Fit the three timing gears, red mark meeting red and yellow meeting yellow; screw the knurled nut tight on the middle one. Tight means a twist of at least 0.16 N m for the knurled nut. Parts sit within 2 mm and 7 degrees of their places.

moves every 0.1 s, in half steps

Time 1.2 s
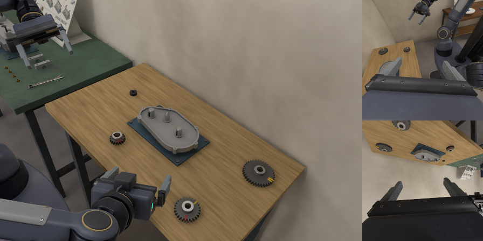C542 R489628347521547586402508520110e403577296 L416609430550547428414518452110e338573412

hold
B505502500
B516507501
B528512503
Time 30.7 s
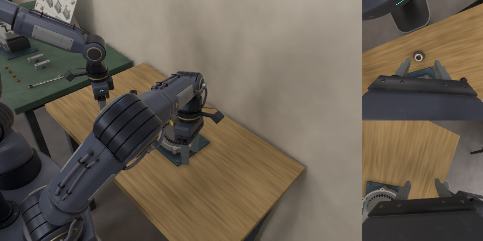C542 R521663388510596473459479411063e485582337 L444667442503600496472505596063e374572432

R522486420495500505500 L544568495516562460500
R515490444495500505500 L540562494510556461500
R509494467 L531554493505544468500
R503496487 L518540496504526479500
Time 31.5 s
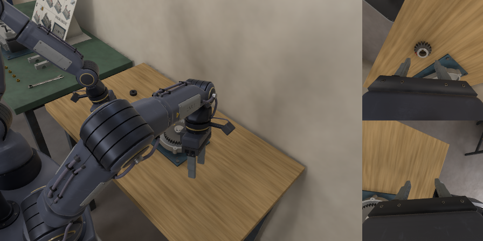C542 R524661378507595471460476412063e482580331 L453684440529595496514500599063e379574437

hold
L498500500
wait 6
L496498499
hold
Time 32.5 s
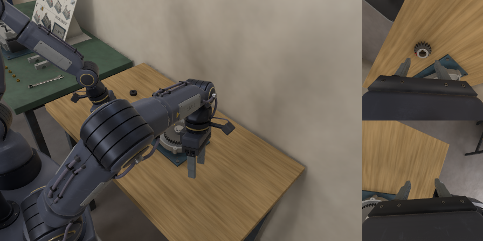C542 R524661378507595471460476412063e482580331 L453684440529595496513500599063e379574437

hold
hold
L500518498500502500488
L502536498
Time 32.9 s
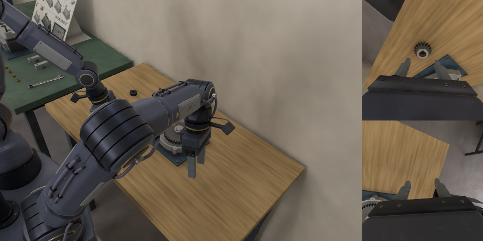C542 R524661378507595471460476412063e482580331 L453685440529595496514500599063e380575438

L502544498
L500540498
L498532498500500498500
L498522498
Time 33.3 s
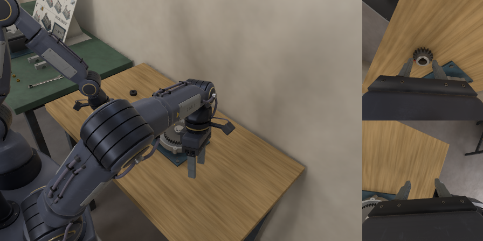C542 R524661378507595471460476412063e482580331 L454694440529595496514500599051e387577440

L500512498
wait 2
L498498500
L498498500500500500460
L498498500500500500460
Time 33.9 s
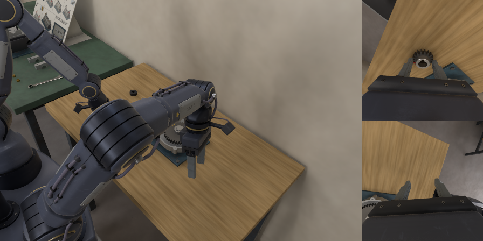C542 R524661378507595471460476412063e482580331 L454696440530595496514500599051e388578440

L498500498500500500460
hold
L498500498500500500460
L498498498500500500490
L498496500500500500490
